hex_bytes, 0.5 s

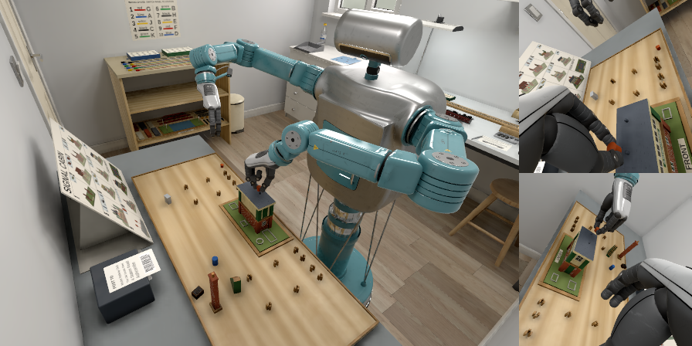R -132 446 865, 0 100 0, 23 0 -97, 70, tips 15 4 124, 21 89 125, 4 89 126. L 19 504 625, 0 100 0, 89 0 -45, 1, tips 15 -35 124, 16 -57 125, 7 -45 64. Base. Camera 680, 2 59 81, 100 -4 0

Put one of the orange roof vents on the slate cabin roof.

80080080080080080044480080080080080080080080080082181A82A8518117FCFFF800800800800800800800800800800800800
